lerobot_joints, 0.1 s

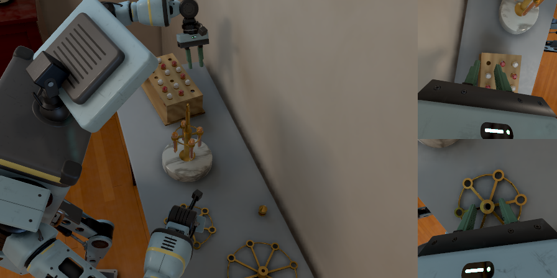R joints 91 33 -88 108 69 -55 -5, 449 -17 29, 8 49 -87, 98 -17 -1, 50. L joints -34 91 67 84 115 -88 -74, 434 556 224, 16 -41 -90, -94 -35 -1, 33. Torso joints 403. Base. Camera 481 -730 1220, 1 67 -74, 100 3 5
{"right_j1.pos": 91.4, "right_j2.pos": 33.0, "right_j3.pos": -88.4, "right_j4.pos": 108.0, "right_j5.pos": 68.8, "right_j6.pos": -55.2, "right_j7.pos": -5.2, "right_grip.pos": 46, "left_j1.pos": -34.4, "left_j2.pos": 91.0, "left_j3.pos": 67.0, "left_j4.pos": 84.2, "left_j5.pos": 114.7, "left_j6.pos": -88.2, "left_j7.pos": -73.8, "left_grip.pos": 30, "t1.pos": 403.4, "forward.pos": 0.0, "left.pos": 0.0, "turn_left.pos": 0.0}

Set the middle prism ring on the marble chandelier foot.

{"right_j1.pos": 91.1, "right_j2.pos": 32.9, "right_j3.pos": -88.5, "right_j4.pos": 107.7, "right_j5.pos": 68.5, "right_j6.pos": -55.0, "right_j7.pos": -5.4, "right_grip.pos": 46, "left_j1.pos": -34.4, "left_j2.pos": 91.0, "left_j3.pos": 67.0, "left_j4.pos": 84.2, "left_j5.pos": 114.7, "left_j6.pos": -88.2, "left_j7.pos": -73.9, "left_grip.pos": 30, "t1.pos": 403.5, "forward.pos": -0.1, "left.pos": 0.1, "turn_left.pos": 0.0}
